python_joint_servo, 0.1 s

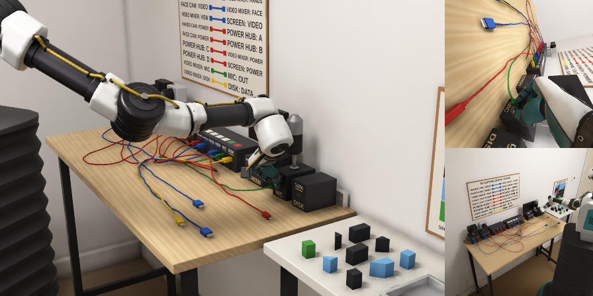R joints 21 52 53 94 -65 -121, 471 -588 49, 52 -21 -83, 37 93 0, 4, tips 19 35 123, 15 63 126, 6 45 62, -10 43 56, -22 42 51. Torso joints 414. Base. Camera -801 -1184 600, 82 48 -31, 50 -87 -3
arm.servo_j([0.360, 0.913, 0.922, 1.639, -1.131, -2.112])
arm.gripper.move(0.004)
arm.move_thumb(0.019, 0.035, 0.123)
arm.move_index(0.015, 0.063, 0.126)
arm.move_middle(0.006, 0.045, 0.062)
arm.move_ring(-0.010, 0.043, 0.056)
arm.move_little(-0.022, 0.042, 0.051)
torso.move(0.414)
base.move(0.000, 0.000, 0.000)

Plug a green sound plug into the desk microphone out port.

arm.servo_j([0.102, 1.027, 1.230, 1.692, -0.890, -1.829])
arm.gripper.move(0.012)
arm.move_thumb(0.016, 0.028, 0.124)
arm.move_index(0.015, 0.067, 0.125)
arm.move_middle(0.006, 0.044, 0.067)
arm.move_ring(-0.010, 0.040, 0.061)
arm.move_little(-0.022, 0.041, 0.054)
